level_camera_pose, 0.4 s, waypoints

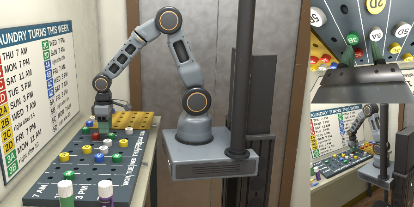R -207 460 1173, 0 100 0, -9 0 -100, 45. Base. Camera 540, 0 29 96, 100 2 0
R448615543500600500491500400045 B500500500

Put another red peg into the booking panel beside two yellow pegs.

R439616581500600500491500400045
